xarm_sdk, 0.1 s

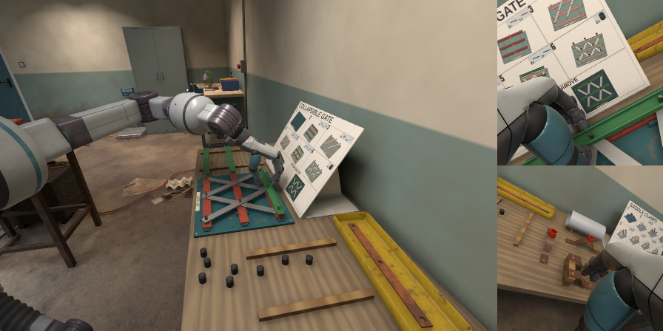R 629 -171 171, 0 0 -100, 100 0 0, 119, tips 21 -14 152, 30 130 154, 6 130 155. L 768 478 37, 8 -3 -100, -93 -35 -6, 23, tips 21 -35 153, 34 -79 155, 9 -79 154. Camera 826 -196 424, -16 89 -43, 99 17 -2
right.set_servo_cartesian([629.2, -171.0, 171.4, -180.0, 0.0, 90.0])
right.set_gripper_position(850)
right.move_thumb(21.3, -13.6, 151.9)
right.move_index(30.0, 129.6, 153.6)
right.move_middle(5.7, 130.3, 154.5)
left.set_servo_cartesian([767.7, 478.3, 37.0, -176.3, -3.2, -69.6])
left.set_gripper_position(165)
left.move_thumb(21.3, -35.4, 153.0)
left.move_index(34.0, -78.7, 154.9)
left.move_middle(9.4, -79.1, 154.4)

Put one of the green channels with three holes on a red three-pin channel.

right.set_servo_cartesian([629.2, -170.9, 171.4, -179.9, 0.0, 90.0])
left.set_servo_cartesian([766.6, 479.5, 46.0, -176.1, -2.7, -69.6])
left.set_gripper_position(187)
left.move_thumb(21.3, -33.4, 153.0)
left.move_index(34.0, -81.7, 154.9)
left.move_middle(9.4, -82.1, 154.4)
